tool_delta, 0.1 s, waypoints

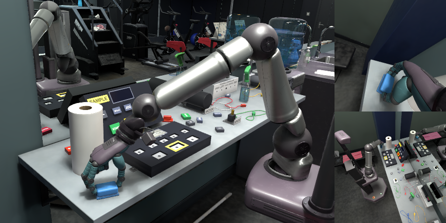R -140 486 677, 0 100 0, -92 0 -39, 53, tips 15 13 125, 24 81 126, 6 81 125, -10 41 60, -22 41 54. Base. Camera 514, 2 36 93, 100 -5 0

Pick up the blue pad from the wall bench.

R500498483499500501484t501506500i500498500m500498500r500500499l500500500 B500500500
